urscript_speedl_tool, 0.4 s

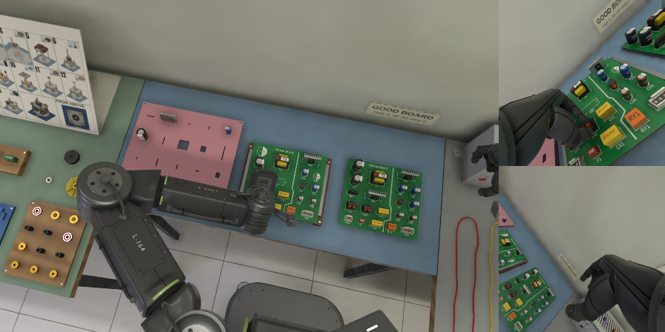R 400 652 206, 0 100 0, -4 0 100, 29, tips 13 10 104, 12 68 105, 6 37 63, -8 34 56, -18 32 50. L 47 964 262, 1 100 0, -21 1 -98, 5, tips 13 -27 104, 13 -52 105, 6 -37 54, -8 -36 48, -18 -34 44. Base. Camera 1009, 0 95 32, 100 0 0

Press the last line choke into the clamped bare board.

speedl(in_tool([0.000, 0.000, 0.000, 0.00, 0.00, 0.00]), a=5) # right
rq_move(162) # right
set_thumb([0.000, 0.000, 0.000]) # right
set_index([0.000, 0.000, 0.000]) # right
set_middle([0.000, 0.000, 0.000]) # right
set_ring([0.000, 0.000, 0.000]) # right
set_little([0.000, 0.000, 0.000]) # right
speedl(in_tool([0.001, 0.001, 0.036, 0.00, 0.00, 0.00]), a=5) # left
rq_move(255) # left
set_thumb([0.000, -0.022, -0.008]) # left
set_index([0.004, 0.022, -0.010]) # left
set_middle([0.000, -0.002, -0.002]) # left
set_ring([-0.002, -0.001, -0.003]) # left
set_little([-0.001, -0.002, -0.002]) # left
set_base([0.000, 0.000, 0.000])
